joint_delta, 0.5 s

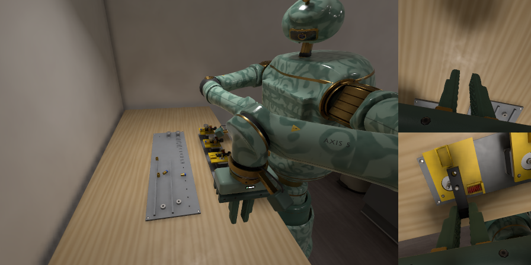R joints 92 -9 -92 98 -133 109 75, 325 121 80, 0 0 -100, -5 -100 0, 13. L joints 119 73 -108 115 129 -106 -15, 430 365 147, 0 0 -100, 100 0 0, 16. Torso joints 282. Base. Camera 567 620 495, -16 -87 -47, -99 17 1

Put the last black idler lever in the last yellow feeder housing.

R491505486502497485483487 B500500500
